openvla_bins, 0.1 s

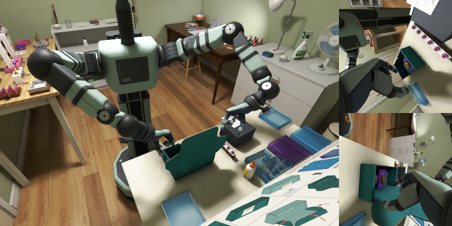R -3 142 672, 46 85 27, 54 -51 67, 32, tips 12 8 105, 13 70 105, 5 36 62, -8 34 55. L 241 68 706, -29 95 -9, 81 20 -55, 31, tips 13 -9 104, 13 -69 105, 5 -37 62, -8 -34 55. Base. Camera 670, 0 -77 -63

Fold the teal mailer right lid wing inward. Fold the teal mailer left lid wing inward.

122 128 120 124 120 117 102 128 128 128 128 128 128 128 128 128 128 128 128 128 128 128 128 128 128 98 128 128 128 128 128 128 128 128 128 128 128 128 128 128 128
